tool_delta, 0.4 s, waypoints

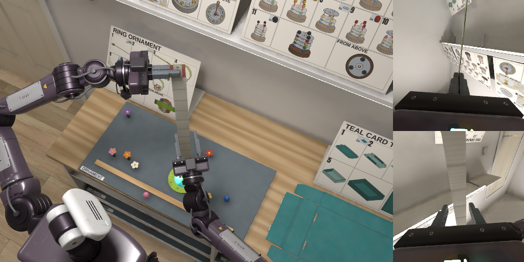R -45 1198 645, -16 -32 93, -99 2 -16, 50. L -63 910 684, 100 0 3, -3 0 100, 1. Base. Camera 2398, -1 87 48, 100 1 0

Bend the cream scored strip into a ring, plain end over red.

R443471498446517510500 L501502503540500500499 B500500500
